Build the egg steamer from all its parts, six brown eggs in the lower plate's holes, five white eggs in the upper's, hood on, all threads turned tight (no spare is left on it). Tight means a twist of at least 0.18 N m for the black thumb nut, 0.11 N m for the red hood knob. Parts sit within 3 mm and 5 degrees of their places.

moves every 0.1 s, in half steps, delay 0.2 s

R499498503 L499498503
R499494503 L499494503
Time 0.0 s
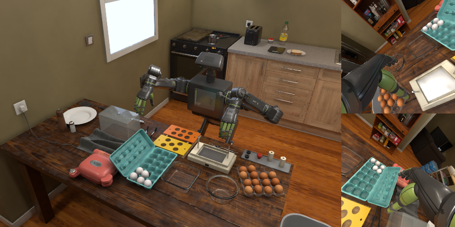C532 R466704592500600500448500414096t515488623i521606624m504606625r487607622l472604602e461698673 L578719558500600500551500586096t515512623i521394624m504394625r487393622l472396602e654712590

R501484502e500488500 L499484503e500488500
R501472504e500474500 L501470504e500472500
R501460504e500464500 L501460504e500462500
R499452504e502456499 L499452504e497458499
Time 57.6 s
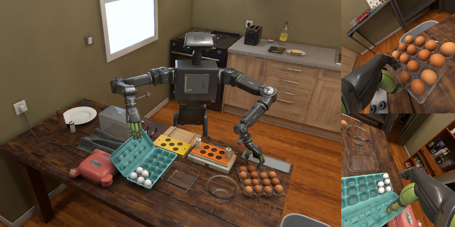C532 R456717553500600500529500404096t515488623i521606624m504606625r487607622l472604602e417690642 L623771547496599490408500540049t514485625i524421625m506420626r490459566l479461560e649691612

L501512504
L501502502
hold
hold
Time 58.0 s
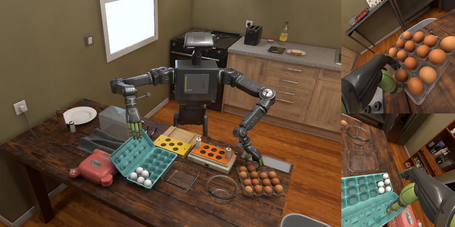C532 R456717553500600500529500404096t515488623i521606624m504606625r487607622l472604602e417690642 L623776547496599490408500540049t514485625i524421625m506420626r490459566l479461560e648693611

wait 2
Lt501494500i500505500m500505500
hold
Li500505500m500505500
Lt500495500i500505500m500505500
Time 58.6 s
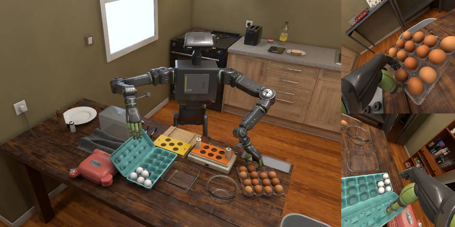C532 R456717553500600500529500404096t515488623i521606624m504606625r487607622l472604602e417690642 L623776547496599490408500540042t515481625i524424625m506424626r490459566l479461560e648693611

Li500505500m500505500
Lt500501500i500505500m500505500
Li500499500m500502500
Lt500492499i499503500m500502499l500500499
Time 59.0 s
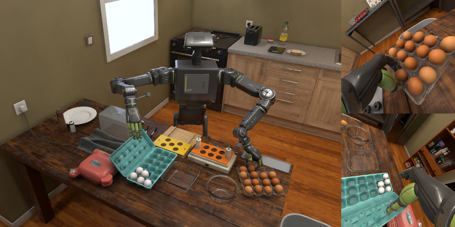C532 R456717553500600500529500404096t515488623i521606624m504606625r487607622l472604602e417690642 L623776547496599490408500540037t515480625i524428626m506429626r490459566l479461560e648693611

Lt501484497i499505499m500504498r500500497l500500497
Lt501482496i499507498m500506498l501500497
Lt501488497m500505498r500500497
Lt501488497i499508498m500507498r500500497l501499497
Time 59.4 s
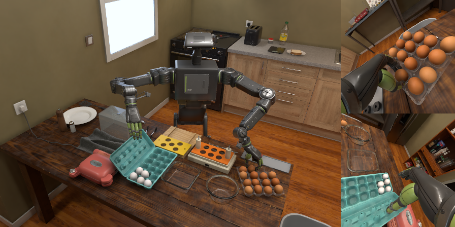C532 R456717553500600500529500404096t515488623i521606624m504606625r487607622l472604602e417690642 L623776547496599490408500540034t515477624i524428625m506429625r490460563l479461557e648693611

Li499508499
Lr500500497
Lm500506499r500500497l500500498
L501492502
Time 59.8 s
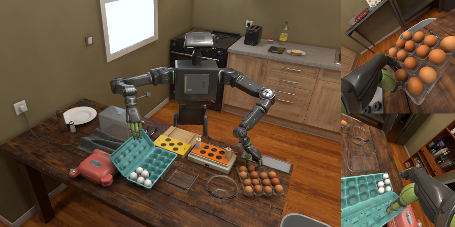C532 R456717553500600500529500404096t515488623i521606624m504606625r487607622l472604602e417690642 L623776547496599490408500540034t515478624i524428625m506430625r490460560l479460555e648693611

L498484501t500487498r500499497l500500498
L497468499
L498448501e505474502
L501436502t501486497m500506498r499499499l500499499e508464504
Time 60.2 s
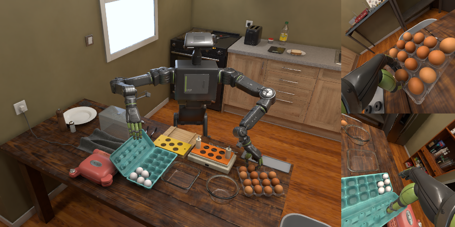C532 R456717553500600500529500404096t515488623i521606624m504606625r487607622l472604602e417690642 L622773547496599490408500540034t515478624i524428626m506430626r491459557l479460553e649691612

L502430499t501484496i499508498m500507497
L501434504t501482496i499509498m500508497r499499499l500499499
L501430502r500499499l500499499
L499430503500502500500
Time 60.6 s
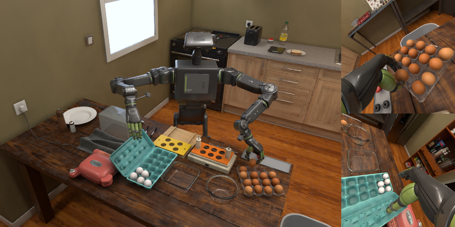C532 R456717553500600500529500404096t515488623i521606624m504606625r487607622l472604602e417690642 L622759547495599490408500540033t515478624i524429625m506430625r490458557l478459552e651684613

L492426507500504500500e508464510
L481424517499512498500e503460508
L464424530501520496500
L448438539502528495500
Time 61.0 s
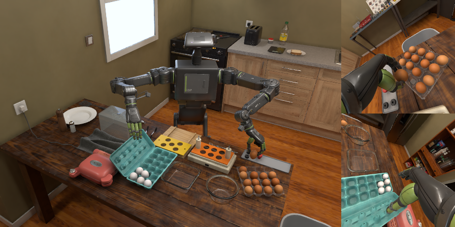C532 R456717553500600500529500404096t515488623i521606624m504606625r487607622l472604602e417690642 L620743548496599490410501544033t515478624i524429625m506430625r490458556l478458551e653676616

L437456545502534495500
L434474548502536493500
L434484548502536493500
L432486549502536495500e484482491
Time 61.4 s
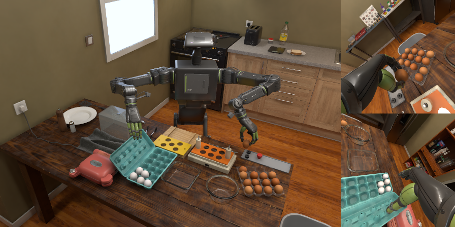C532 R456717553500600500529500404096t515488623i521606624m504606625r487607622l472604602e417690642 L607733557498600492423504564033t515478624i524429625m506430625r490457556l478458551e653672616

L432486549502536495500e483482489
L433486551502536495500e478484486
L433486551501536496500e476484485
L434490548501536496500e471486483
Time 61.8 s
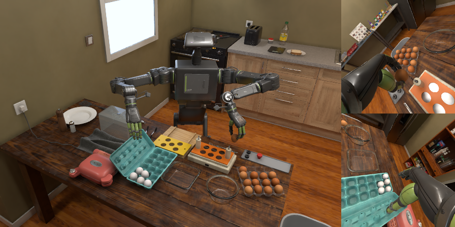C532 R456717553500600500529500404096t515488623i521606624m504606625r487607622l472604602e417690642 L592731567501600493443506582033t515478624i524429625m506430625r490457556l478458551e649668614

L434498548502536495500e465490478
L436516548502536495500e464500474
L443544543502532495500e462518469
L459568533503524497500e466534469
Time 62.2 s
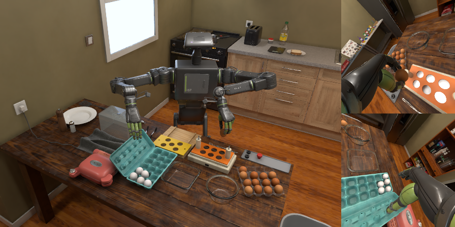C532 R456717553500600500529500404096t515488623i521606624m504606625r487607622l472604602e417690642 L577731577503600494468507594033t515478624i524429625m506430625r490457556l478458551e642666609

L479580518502512499500e470546474
L494586508500504500500e478556480
L501584504e488556485
L501570504t502482496r500499500e490544489
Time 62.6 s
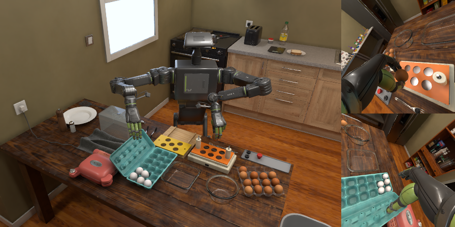C532 R456717553500600500529500404096t515488623i521606624m504606625r487607622l472604602e417690642 L571750582505600495479506598033t515478624i524429625m506430625r490457556l478458551e635675604

L503546501
L501526502
L501508502
hold
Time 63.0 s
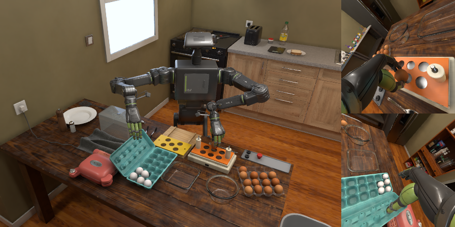C532 R456717553500600500529500404096t515488623i521606624m504606625r487607622l472604602e417690642 L571760582505600494479506598033t515478624i524429625m506430625r490457556l478458551e633683602

hold
hold
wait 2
L503506503498500501500
L503514503
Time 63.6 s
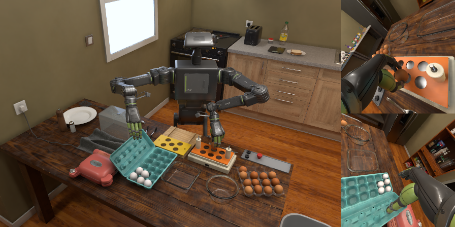C532 R456717553500600500529500404096t515488623i521606624m504606625r487607622l472604602e417690642 L571760582504600494479506598033t515478624i524429625m506430625r490457556l478458551e633683602

L503522503498500501500
L503524503
L503518503
L501510502
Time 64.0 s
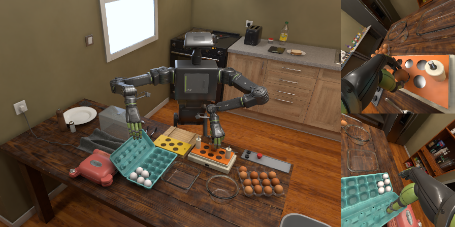C532 R456717553500600500529500404096t515488623i521606624m504606625r487607622l472604602e417690642 L571764582504600493479507597033t515478624i524429625m506430625r490457556l478458551e633686602

L501504502
L503502501
hold
hold
Lt501484496i499508498m500506498
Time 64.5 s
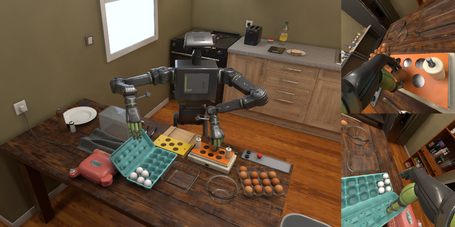C532 R456717553500600500529500404096t515488623i521606624m504606625r487607622l472604602e417690642 L571766582504600493479508597033t515478624i524429625m506430625r490457556l478458551e633688602

Lt501488498i500506499m500505499
Lt501490498i500505499m500504499
Lt501492498i500504499m500503499
Lt501493499m500502500r500501501l500500501
Lt501494499i499503499r500501502
Li499503500l501501502
Lt501495500m500502500r500501502l501501502
Lt500496500i500502500m500501500
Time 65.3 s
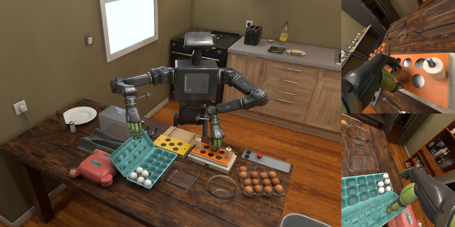C532 R456717553500600500529500404096t515488623i521606624m504606625r487607622l472604602e417690642 L571766582504600493479508597035t515479624i524428625m506429626r490458558l478459552e633688602

Lt500499500i500501500r500500499l500499500
Lt500501500i500499500m500499500l500500499
Lt500503500i500497500m500497500l500500499
Li500497500m500496500l500500499
hold
Lm500497500r500500502l500500502
Lm500499500l501502503
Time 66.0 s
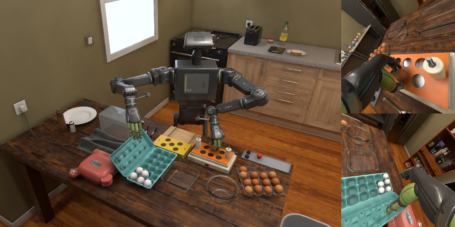C532 R456717553500600500529500404096t515488623i521606624m504606625r487607622l472604602e417690642 L571766582504600493479507597041t515482625i524425626m506426626r490458557l478459552e633688602

Lr500501506l501503503
Lr500501504l501502503
L501496502r500500504l500501503
Lr500500502l500500502
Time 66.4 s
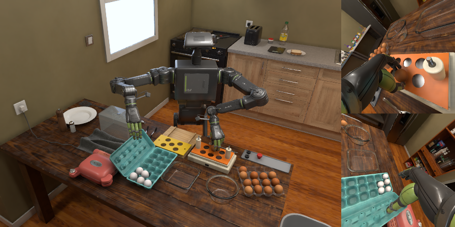C532 R456717553500600500529500404096t515488623i521606624m504606625r487607622l472604602e417690642 L571766582504600493479507597042t515482625i524425626m506424626r490459562l479461555e633688602

L503492501r500500502l500500502
L503484501
Re501502497 L503472501r500500502l500500502e500478500
L503448501r500501501e501464504
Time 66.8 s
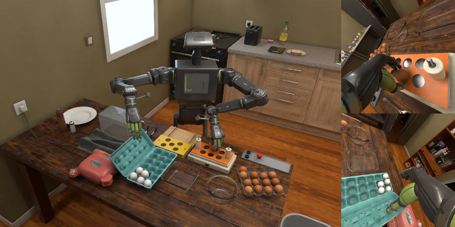C532 R456717553500600500529500404096t515488623i521606624m504606625r487607622l472604602e417690642 L571765582504600493479507597042t515482625i524425626m506424626r490459564l479462558e633687602

L504426501r500501501l500499501e510452509
L514414491498500501500e526444519
L526410478498498501500e540442529
L544426463497496503500e552458539
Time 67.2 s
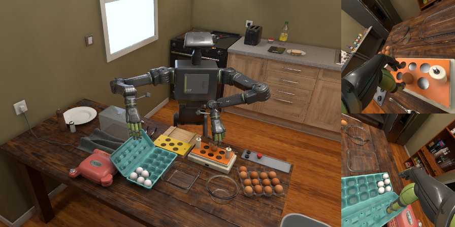C532 R456717553500600500529500404096t515488623i521606624m504606625r487607622l472604602e417691642 L572750581504600492479508597042t515482625i524425626m506424626r490460566l478461559e636677604

L562450447495494504500e562476546
L573474437494492506500
L576490433494492506500
L578496431493492505500
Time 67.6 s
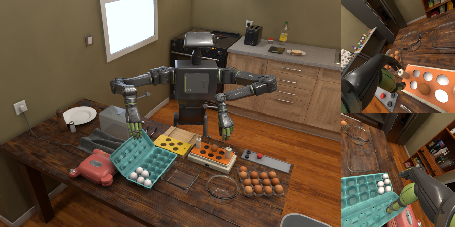C532 R456717553500600500529500404096t515488623i521606624m504606625r487607622l472604602e417690641 L584739570502599490474510596042t515482625i524425626m506424626r490460566l478461560e649671614

L578500431493492505500
L576500431494492506500e529508530
L576500431494490506500e523508524
L576500433491490505500e520510521
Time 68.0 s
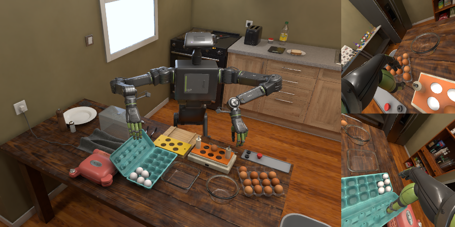C532 R456717553500600500529500404096t515488623i521606624m504606625r487607622l472604602e417690642 L603739553498599485467513594042t515482625i524425626m506424626r490460566l478461560e658674622

L576508433491492505500e513516513
L570526438493492505500e505520502
L559548446493494505500e497528492
L543568464495496504500e494534487
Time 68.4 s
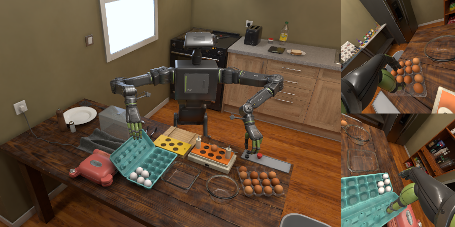C532 R456717553500600500529500404096t515488623i521606624m504606625r487607622l472604602e417690642 L617742540496598481462516591042t515482625i524425626m506424626r490460566l478461560e661677625

L523578481
L508580493498498501500
L502574499
L499554503
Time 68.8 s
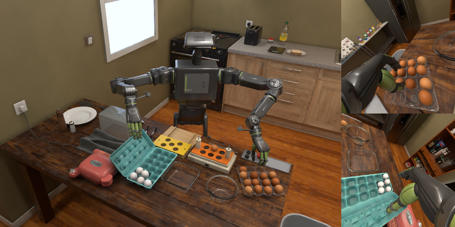C532 R456717553500600500529500404096t515488623i521606624m504606625r487607622l472604602e417690642 L623758534494598479460517590042t515482625i524425626m506424626r490460566l478461560e660684622

L499534504
L499514503
hold
hold
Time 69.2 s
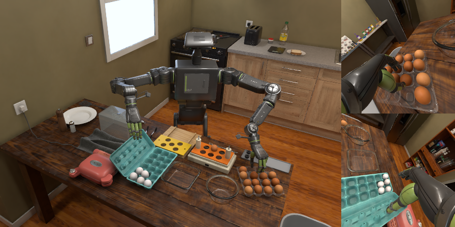C532 R456717553500600500529500404096t515488623i521606624m504606625r487607622l472604602e417690642 L623767534495598478459518590042t515482625i524425626m506424626r490460566l478461560e658689621

hold
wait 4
L501508502t500504500i499496500m500496500e493496492
L503520501e494506494
L503530501e490514491
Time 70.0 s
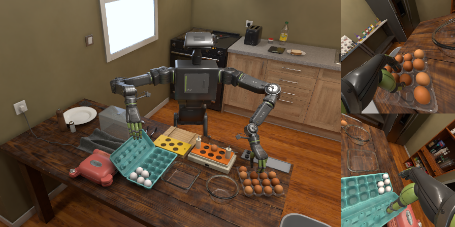C532 R456717553500600500529500404096t515488623i521606624m504606625r487607622l472604602e417690642 L623767534495597478459518590043t515483625i524424626m506424626r490460566l478461560e658689620

L501536502e491518493
L501532502
L501526502
hold
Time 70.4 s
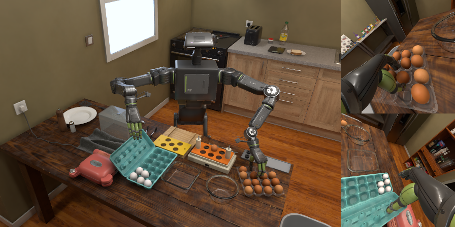C532 R456717553500600500529500404096t515488623i521606624m504606625r487607622l472604602e417691642 L623775534495598478459517590050t515486625i523421626m506420626r490460566l478461560e656693619

hold
L501498502
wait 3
Lt500493500i500505500m500506500
hold
Li500505500
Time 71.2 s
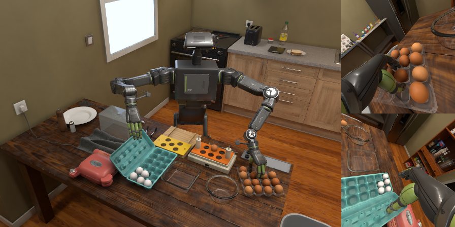C532 R456717553500600500529500404096t515488623i521606624m504606625r487607622l472604602e417691642 L623777534495597478459518590048t515485625i523422626m506421626r490460566l478461560e656694618

Lt500495500i500506500m500506500
Lt500500499i500506500m500506500
Lt500497499i500502499m500502499
Lt501489498i500503499m500503498r500500499l501500499
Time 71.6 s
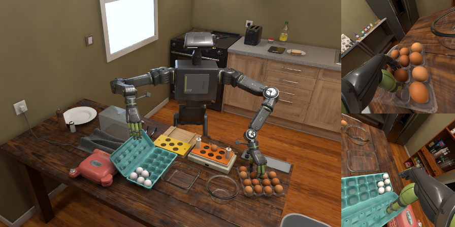C532 R456717553500600500529500404096t515488623i521606624m504606625r487607622l472604602e417691642 L623777534495597478459518590038t515481625i523428626m506428626r490460566l478461560e656694618

Lt502482496i499505498m500505497r500500497l501500497
Lt502481496i499507499m500507498
Li499509498m500508497r500500497
Lr500500497l501500498
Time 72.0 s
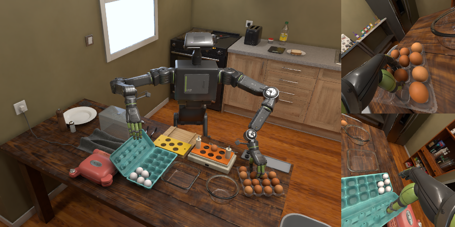C532 R456717553500600500529500404096t515488623i521606624m504606625r487607622l472604602e417691642 L623777534495597478459518590035t515478624i523427625m506428625r491460563l479461557e656694618

Ll501500498
Lm500508498r500500497l500500498
L499492503r499500497l500500498
L498484501
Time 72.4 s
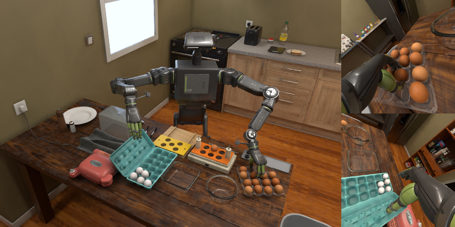C532 R456717553500600500529500404096t515488623i521606624m504606625r487607622l472604602e417691642 L623777534495597478459518590035t515478624i524428625m506428625r491460561l479461555e656694618

L497468499r500499498l500499498
L497450499
L498436501
L501432502r499499499l500499499e512462511
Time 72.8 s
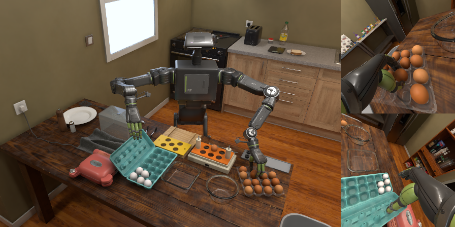C532 R456717553500600500529500404096t515488623i521606624m504606625r487607622l472604602e417691642 L622771533495597478459518590035t515478624i524428625m506428625r490460558l479460553e657691619

L501432502e510462509
L503432501e508466510
L501432502r500499499l500499499e508470510
L499432504e505470509
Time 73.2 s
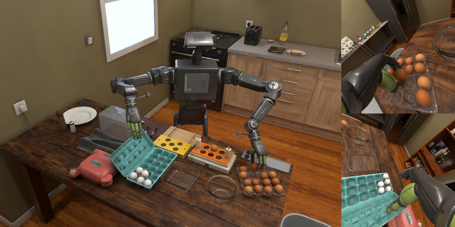C532 R456717553500600500529500404096t515488623i521606624m504606625r487607622l472604602e417690642 L623756533495597478459518589035t515478624i524428625m506428625r490459557l478459552e659683622

L496426506500502500500
L488424515502504499500
L471428527501508497500
L452438544501514496500
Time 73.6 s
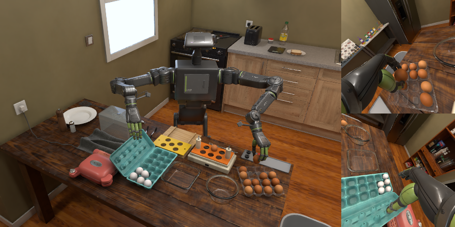C532 R456717553500600500529500404096t515488623i521606624m504606625r487607622l472604602e417690642 L620739535495598479461517590035t515478624i524428625m506428625r490458556l478458551e661677625

L434456561502520495500e501472508
L424476569502522493500
L419492572502522493500
L419498572504522492500
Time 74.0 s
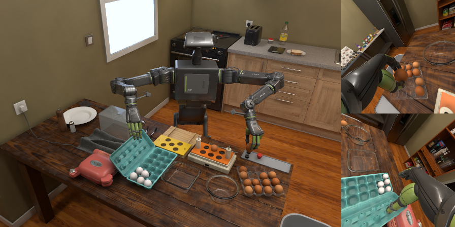C532 R456717553500600500529500404096t515488623i521606624m504606625r487607622l472604602e417690642 L608731546496598480473518595035t515478624i524428625m506428625r490458556l478458551e662672627

L420498574504524494500
L420498574502524495500e475482477
L420498574502524493500
L419498572504522492500
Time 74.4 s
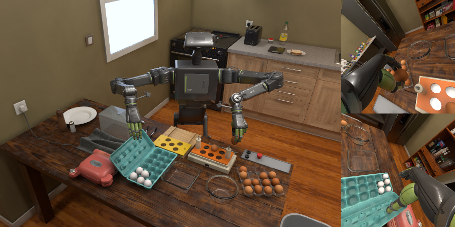C532 R456717553500600500529500404096t515488623i521606624m504606625r487607622l472604602e417690642 L590731562497598483491517598035t515478624i524428625m506428625r490458556l478458551e659669623

L420500574504522494500
L422502574502524495500
L425516570502522493500e434490451
L431536564502520495500e425506448
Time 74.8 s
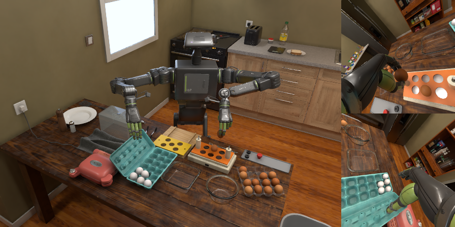C532 R456717553500600500529500404096t515488623i521606624m504606625r487607622l472604602e417690642 L572732577500599485509515598035t515478624i524428625m506428625r490458556l478458551e649667614

L446558551502516495500e436530450
L467576533501510497500e450550460
L486584515502506499500e466558474
L496584508e483562482
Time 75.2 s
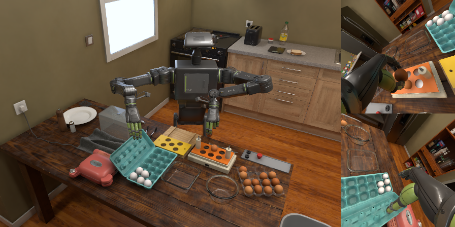C532 R455717553500600500529500404096t515488623i521606624m504606625r487607622l472604602e417690641 L560744588502599486520514597035t515478624i524428625m506428625r490458556l478458551e635672604

L501568504e488552489
L503546503e492534494
L503524501
hold
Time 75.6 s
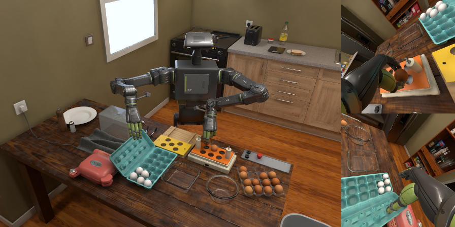C532 R456717553500600500529500404096t515488623i521606624m504606625r487607622l472604602e417691641 L560759588502599486522513597035t515478624i524428625m506428625r490458556l478458551e632682601

hold
L503498501
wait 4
L503500501
hold
hold
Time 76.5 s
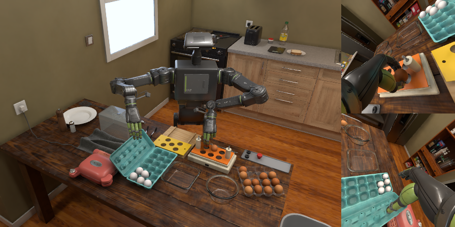C532 R456717553500600500529500404096t515488623i521606624m504606625r487607622l472604602e417691641 L560760588502599486522513597035t515478624i524428625m506428625r490458556l478458551e632684601

hold
L503506503499500504500
L506514504498500507500
L506522504500500506500
